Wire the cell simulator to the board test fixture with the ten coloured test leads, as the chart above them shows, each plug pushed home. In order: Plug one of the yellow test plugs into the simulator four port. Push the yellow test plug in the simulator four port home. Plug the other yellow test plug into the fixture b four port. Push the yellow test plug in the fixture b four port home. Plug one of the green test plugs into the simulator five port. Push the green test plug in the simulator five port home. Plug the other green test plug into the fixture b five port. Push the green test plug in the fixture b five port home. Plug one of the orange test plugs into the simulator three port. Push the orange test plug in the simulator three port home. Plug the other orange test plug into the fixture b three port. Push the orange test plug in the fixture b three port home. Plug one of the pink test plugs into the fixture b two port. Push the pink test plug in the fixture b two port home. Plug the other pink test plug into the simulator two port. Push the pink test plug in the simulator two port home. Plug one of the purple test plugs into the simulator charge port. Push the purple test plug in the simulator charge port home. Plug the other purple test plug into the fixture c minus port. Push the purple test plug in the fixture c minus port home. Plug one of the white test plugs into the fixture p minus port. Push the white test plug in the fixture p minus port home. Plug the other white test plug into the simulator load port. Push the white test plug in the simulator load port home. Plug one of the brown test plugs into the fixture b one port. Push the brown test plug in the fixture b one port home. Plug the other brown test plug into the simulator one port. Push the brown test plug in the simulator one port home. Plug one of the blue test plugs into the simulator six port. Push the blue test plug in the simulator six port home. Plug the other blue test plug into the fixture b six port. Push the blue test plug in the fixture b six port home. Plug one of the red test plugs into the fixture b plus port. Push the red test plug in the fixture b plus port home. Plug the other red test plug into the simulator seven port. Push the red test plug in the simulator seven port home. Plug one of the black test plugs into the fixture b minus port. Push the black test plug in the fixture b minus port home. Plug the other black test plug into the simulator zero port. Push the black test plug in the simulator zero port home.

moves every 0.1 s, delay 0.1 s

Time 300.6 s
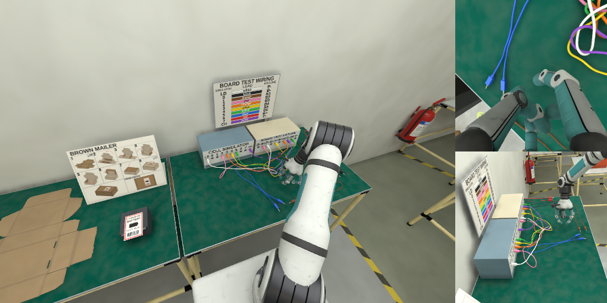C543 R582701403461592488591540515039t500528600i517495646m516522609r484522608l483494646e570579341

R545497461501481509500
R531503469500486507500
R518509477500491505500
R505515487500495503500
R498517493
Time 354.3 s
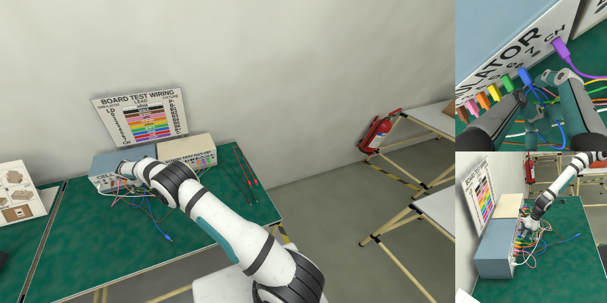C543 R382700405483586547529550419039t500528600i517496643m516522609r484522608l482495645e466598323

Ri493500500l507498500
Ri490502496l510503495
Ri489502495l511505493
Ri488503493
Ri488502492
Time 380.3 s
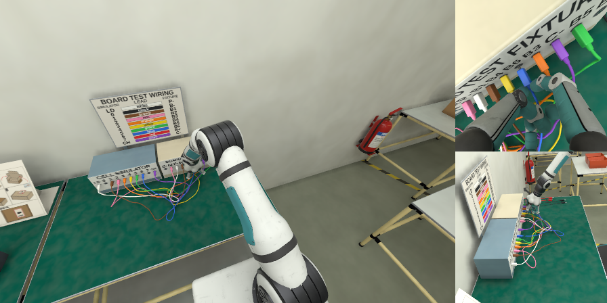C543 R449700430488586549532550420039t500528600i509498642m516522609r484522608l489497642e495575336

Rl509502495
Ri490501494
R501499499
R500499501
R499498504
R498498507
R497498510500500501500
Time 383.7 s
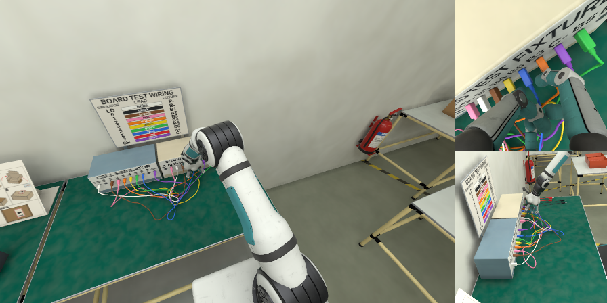C543 R448699431487586549532550419039t500528600i520496644m516522609r484522608l483495643e495575337

Rl489495505
Rl488496505
Rl488500504
Rl488503504
R500500499l488506504
R501499497l488507503
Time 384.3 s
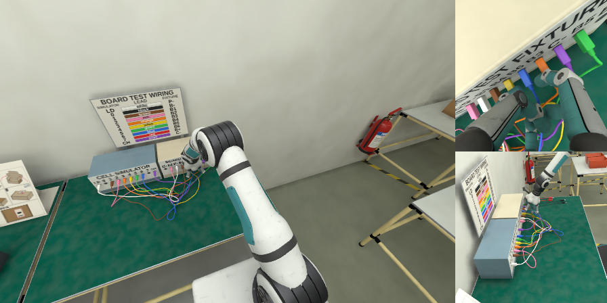C543 R448699432487586549531550419039t500528600i519496644m516522609r484522608l481493645e495575337

R501497494l489507503
R503491488499500499500l491507502
R506484484498501499500l494503502
R511481484495507498500i500499501l504497499
R517483486491514498500i499499502l508495499
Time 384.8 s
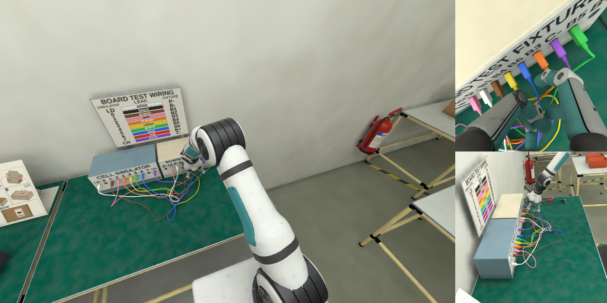C543 R449695427488587548531549419039t500528600i519496644m516522609r484522608l472501647e497571334

R523489491487525499500l509495499
R530493496485536500500
R535497499484544501500l504499500
R539498501485548503500i499499501
R541498502489549505500
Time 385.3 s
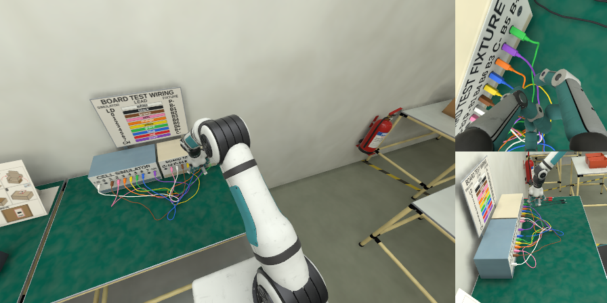C543 R463690423508596527483528405039t500528600i518495646m516522609r484522608l481495646e499570335

R541498501493549505500
R541498500496548504500
R541499501498548503500
R541499501500548502500
R541500501500548501500
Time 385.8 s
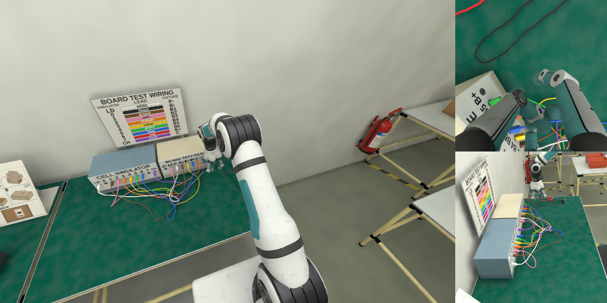C543 R487690423512599502408512463039t500528600i517494647m516522609r484522608l482495647e510572341

R541500501500548498500
R542500501500547495500
R541499501499547493500
R541500501497548492500
R542502502494547491500
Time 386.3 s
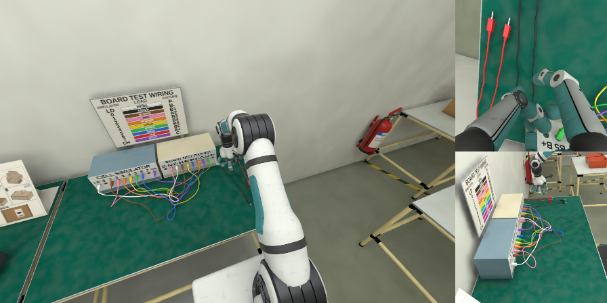C543 R509690424516598489415519549039t500528600i517494647m516522609r484522608l482495647e519576347

R541506502493545492500
R536517500492539493500
R529528498492530495500
R518535495493518497500
R509535493495508498500
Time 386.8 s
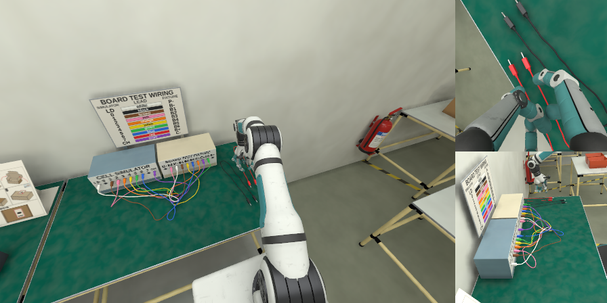C543 R527699423512593465470537588039t500528600i517494647m516522609r484522608l482495647e527595356

R504525494498503499500
R502512496
hold
hold
R500499499
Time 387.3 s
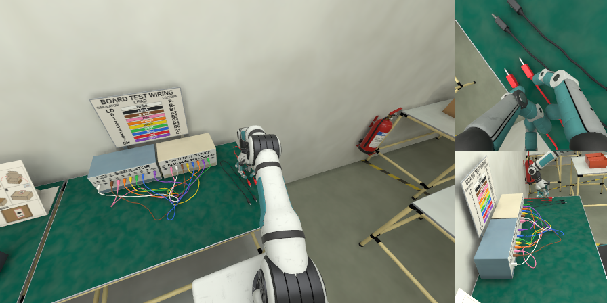C543 R529708422511591461475540588039t500528600i517494647m516522609r484522608l482495647e528600358

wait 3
R500499499
hold
hold
R500501497
R501503495
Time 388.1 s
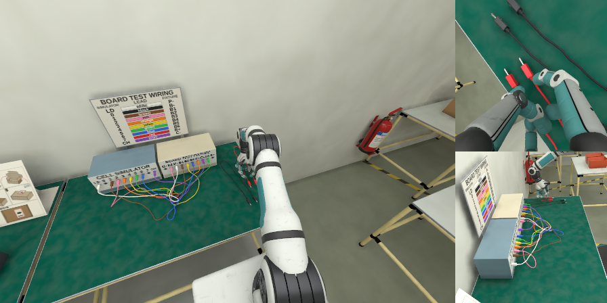C543 R528709421511591461475540588039t500528600i517494647m516522609r484522608l482495647e528600358

R503508491
R504512489500501500500
R503514492
R501514496
R501510498
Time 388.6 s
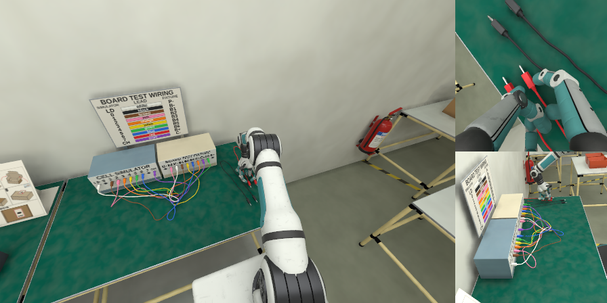C543 R529715418511591461475541588039t500528600i517494647m516522609r484522608l482495647e528601358

R500505499
hold
hold
hold
Ri491503497l510503496
R501499499i487504493l513504493
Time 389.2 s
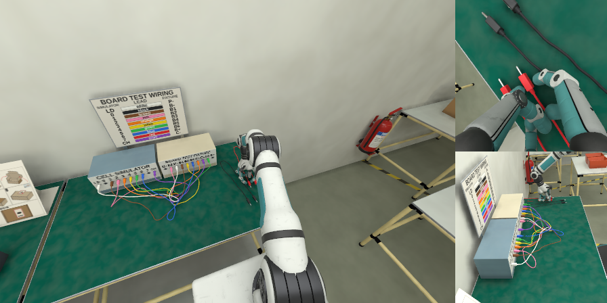C543 R529717418511591461475540588039t500528600i516495646m516522609r484522608l484495646e528602358

Ri487504493l513504493
Ri488504492l513503492
Ri487503492l513501492
hold
hold
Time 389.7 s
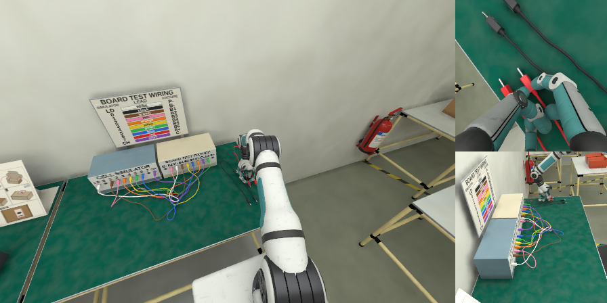C543 R529717418511591461475540588039t500528600i512498644m516522609r484522608l489499643e528602358

hold
Ri487501492
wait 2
R500496499
R500491499
R500482499
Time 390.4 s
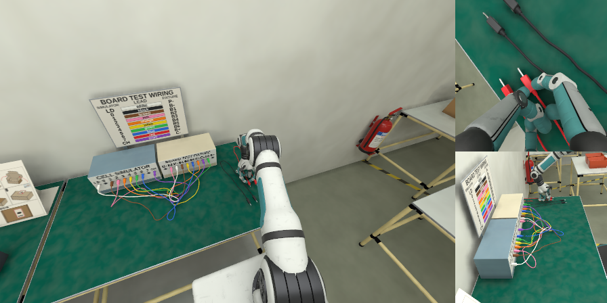C543 R529715418511591461475540588039t500528600i512498644m516522609r484522608l489499643e528600358

R501474499501500500500
R501469498503500501500
R501467498504500501500
R501465498505500501500
R500466499506500502500
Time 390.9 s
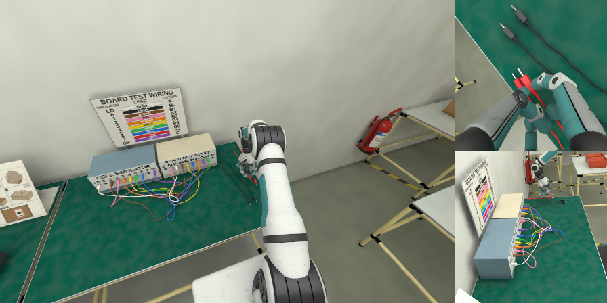C543 R530699417510594467475535590039t500528600i512498644m516522609r484522608l489499643e529585353

R500469498505500502500
R501474498504500501500
R501483499503500501500
R500491499
hold
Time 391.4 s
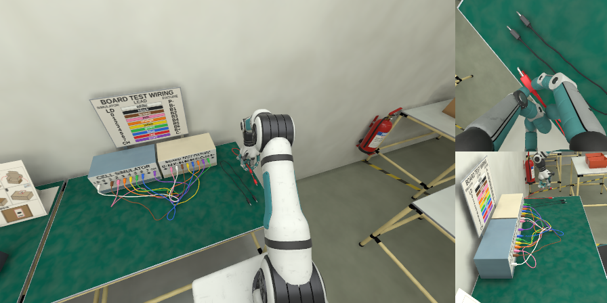C543 R530688418507596473474528593039t500528600i512498644m516522609r484522608l489499643e530575347

hold
hold
B500503500
B500515501
B500530501
R496498498 B501544501
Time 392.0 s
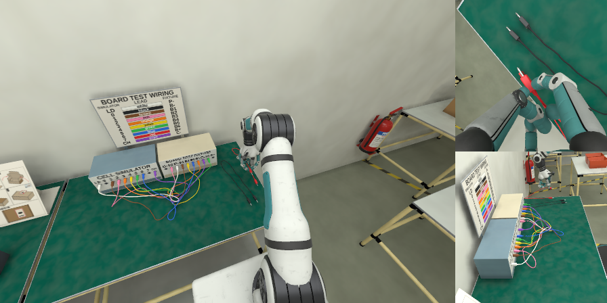C543 R528689417507596473474528592039t500528600i512498644m516522609r484522608l489499643e526575346

B501553502
B501555502
B500552502
B500544502
B500531501
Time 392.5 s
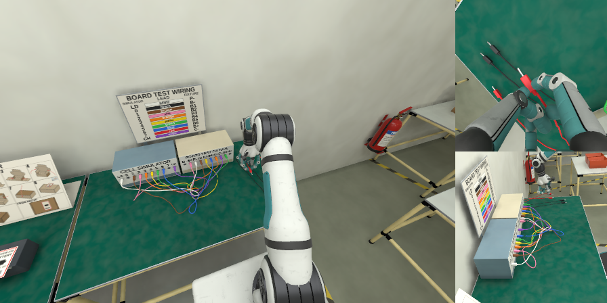C543 R530688417507596473474528593039t500528600i512498644m516522609r484522608l489499643e529575347

B500515500
hold
hold
hold
hold
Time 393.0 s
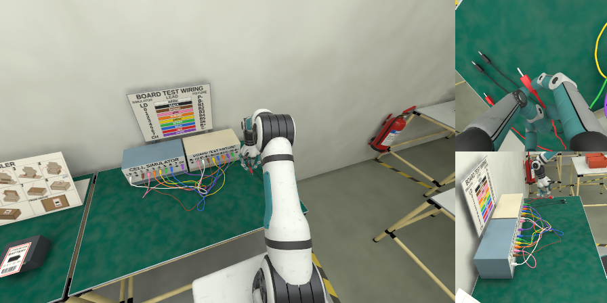C543 R530688417507596473474528593039t500528600i512498644m516522609r484522608l489499643e530575347

hold
hold
hold
R501499500500502500500
R500499500501507500500
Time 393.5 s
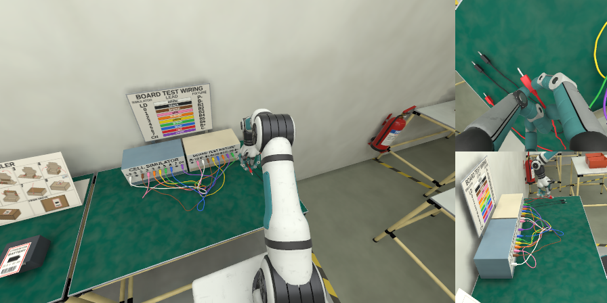C543 R529688417507596473474528593039t500528600i512498644m516522609r484522608l489499643e530575347

R500499502502516500500
R501498504503526500500
R500499506504536500500
R500499507505543499500
R500499507505546498500
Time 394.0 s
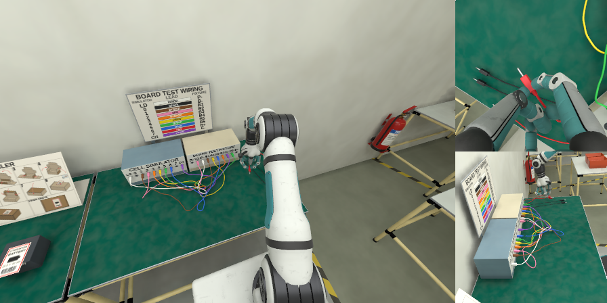C543 R529688420496597477520523595039t500528600i512498644m516522609r484522608l489499643e533574347

R499498506504547497500
R498498507502547497500
R498499507501547498500
R498500506500547500500
R498499506499547501500
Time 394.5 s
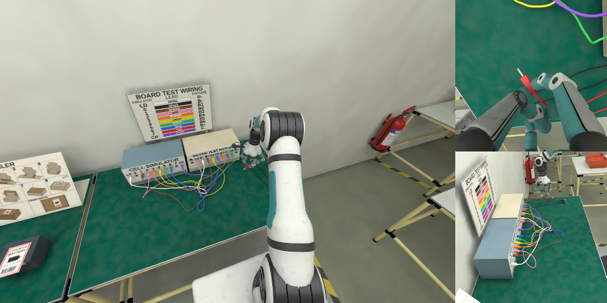C543 R528688425486599490588517545039t500528600i512498644m516522609r484522608l489499643e535571345

R498499506499547502500
R497499506500547504500
R497499505501547505500
R497499504502547506500
R495499505504547507500
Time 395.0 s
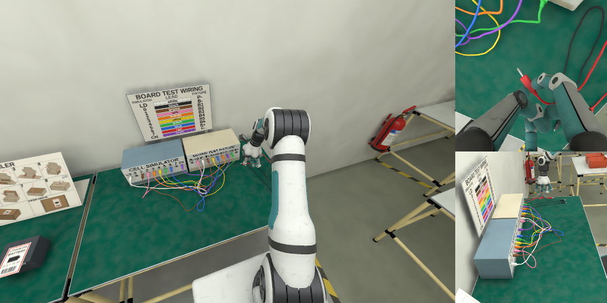C543 R525688429477597506589523460039t500528600i512498644m516522609r484522608l489499643e537567342

R494500506505546507500
R493502509505543506500
R492507514506538504500
R491516519506527503500
R490523522505516502500
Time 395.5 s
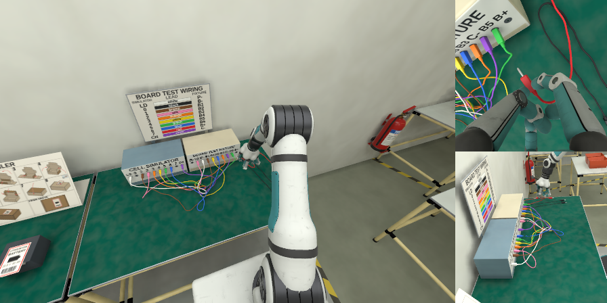C543 R522691436482593532532537413039t500528600i512498644m516522609r484522608l489499643e533565341

R492520523503508501500
R493512519
R496505511
R498501505
hold
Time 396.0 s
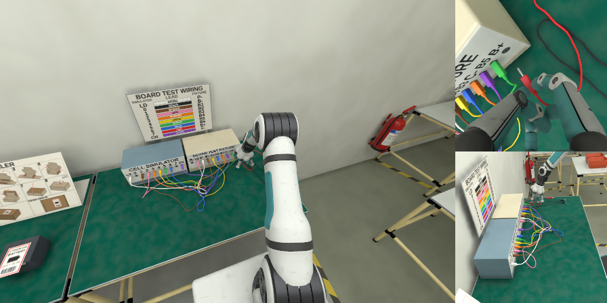C543 R518699446484592537523540411039t500528600i512498644m516522609r484522608l489499643e531573346

hold
hold
R500500500501500500500
R500500501
R499500504502500501500
R498500508502501501500
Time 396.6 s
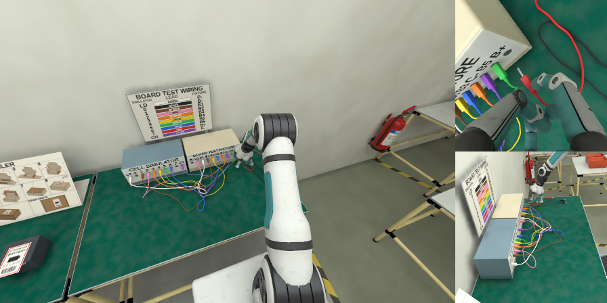C543 R518699447484591538523541412039t500528600i512498644m516522609r484522608l489499643e531574347

R497500511
R496500513501500500500
R496499511
R497499509
R498498506
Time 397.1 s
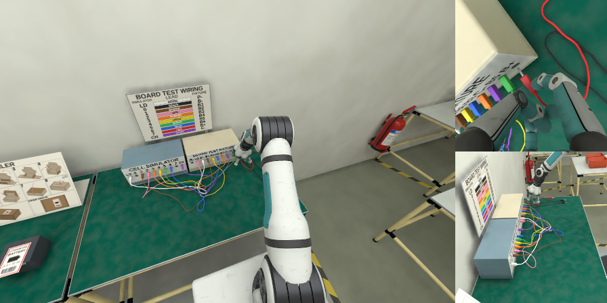C543 R516699453484590540522543412039t500528600i512498644m516522609r484522608l489499643e530578349

hold
R500499500
hold
hold
hold
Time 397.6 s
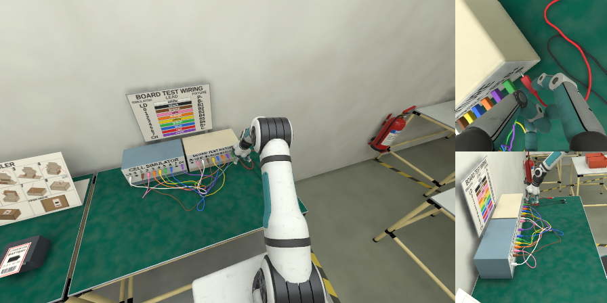C543 R515699454484590540522543412039t500528600i512499644m516522609r484522608l489499643e530579350

R500499500501500500500
R500499501502500501500
R500499502503500501500
R500499502504500501500
R499498503504500501500
R499498503503501501500
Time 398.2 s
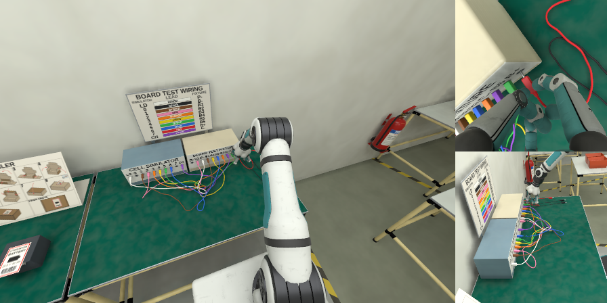C543 R515699455483588544521547414039t500528600i512500643m516522609r484522608l489501642e530578350

R499498504
R499498504501500501500
R499498503
hold
R500500502
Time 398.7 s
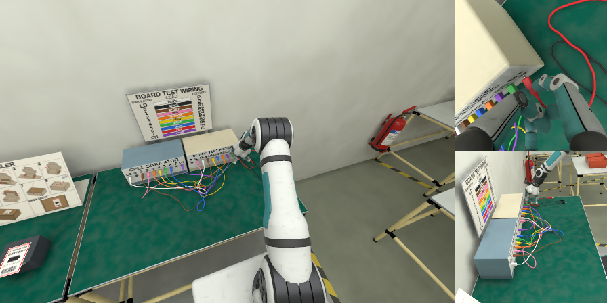C543 R515699457482587546520549415039t500528600i512501643m516522609r484522608l489501642e530579350

hold
R500500500
R500499498
hold
hold
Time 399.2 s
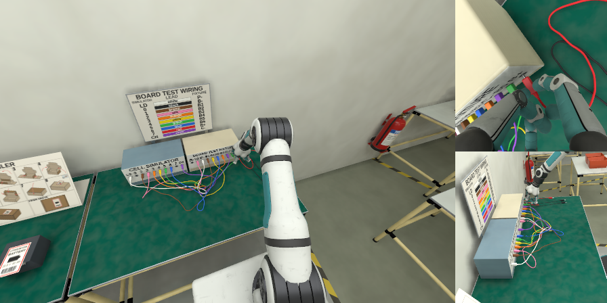C543 R515699456482587546520549415039t500528600i512500643m516522609r484522608l489501642e530579350

hold
Ri506498500l494498500
hold
Ri506497500l494497500
Ri506497500l494497500
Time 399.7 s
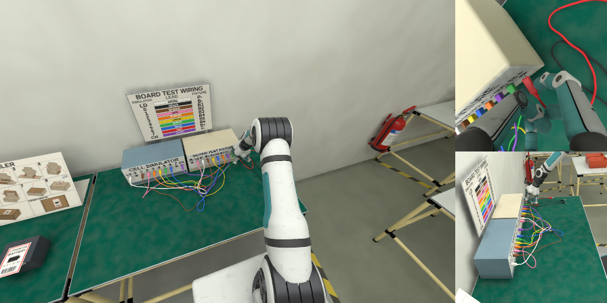C543 R515699456482587546520549415039t500528600i516499643m516522609r484522608l485499642e530579349

Ri504497501l496497502
Ri501498502l494495504
Rl496496504
Rl497497503
Rl497500503
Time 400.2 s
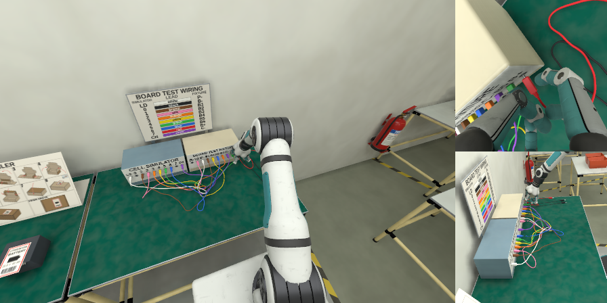C543 R515699456482587546520549415039t500528600i520495645m516522609r484522608l481493644e530579349

Rl498502502
Rl498505501
Rl498507500
Rl498508498
R501500497500499500500l497507498
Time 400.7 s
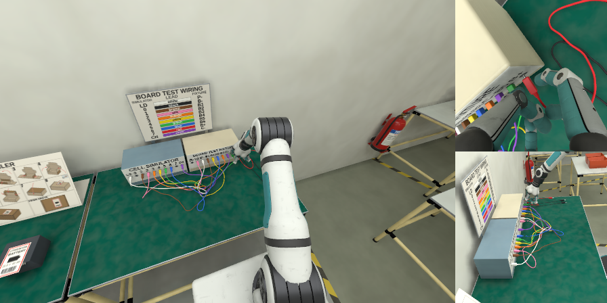C543 R515699456482587546520549415039t500528600i520496645m516522609r484522608l482497645e530579349

R502501495500498500500l496503498
R503501492501497500500l495499500
R504501491501496500500l494494502
R503500493501496500500l495491504
R502500495i499500501l503495502
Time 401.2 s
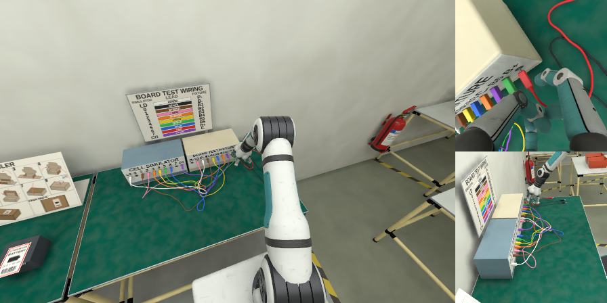C543 R516700453479586546524550417039t500528600i520495645m516522609r484522608l478497643e531577349

R502499497500499500500l507498500
Rl507499500
Ri499499500l505501500
Rl500501502
Ri494501500l506503500
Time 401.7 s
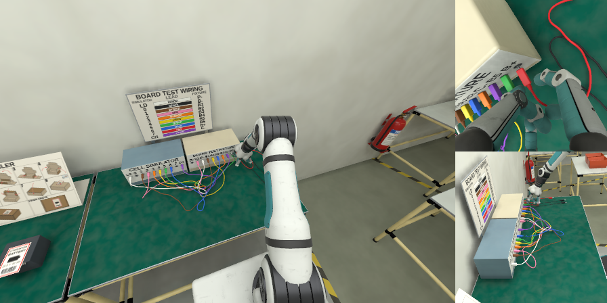C543 R516700453479586546526550417039t500528600i519495646m516522609r484522608l484494645e532577348

Ri488503494l511504494
Ri487504493l512504493
Ri488504492l512504492
Ri488503492l512504492
Ri488502492
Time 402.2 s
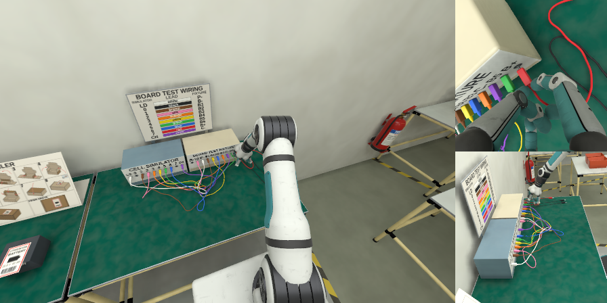C543 R516700453479586546525550417039t500528600i511498643m516522609r484522608l491498642e532577348

hold
hold
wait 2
R500499501
R499498503
R497498507
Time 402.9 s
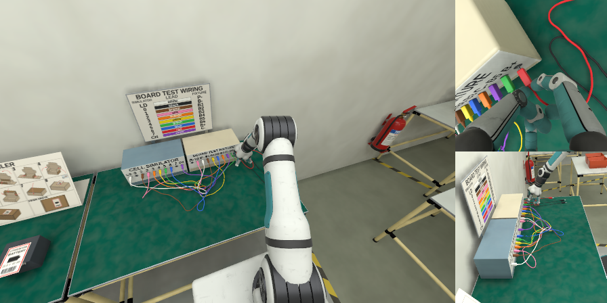C543 R516700453479586545525550417039t500528600i511499642m516522609r484522608l491499642e532577349

R497498510
R497497510
R497497510i488495494l512496494
R497497509i489493495
R498496508i489491496
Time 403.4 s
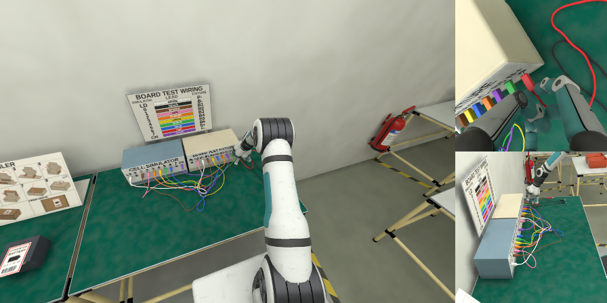C543 R515699456479587545525549417039t500528600i511507640m516522609r484522608l491506641e531579351

R498496508l511493495
R498496507
R498497506
R498498506
R499499506
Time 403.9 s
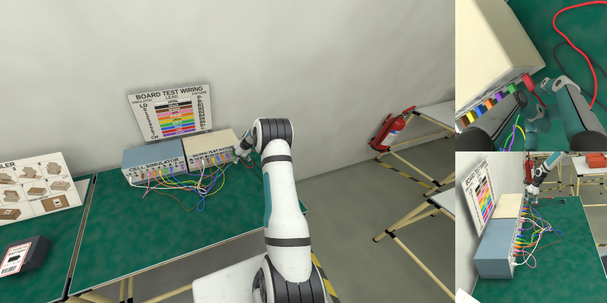C543 R514699457479587545525549417039t500528600i511507640m516522609r484522608l491505641e531580351

R499501506
R500500502
R502500497
R502499495
R503499494
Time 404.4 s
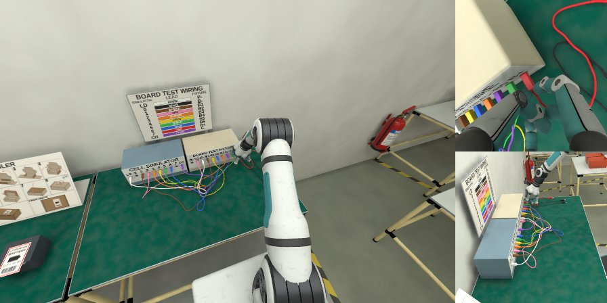C543 R515699456479587545526550417039t500528600i511502642m516522609r484522608l491501642e531579350

R502498495
hold
hold
Ri506498500l494498500
hold
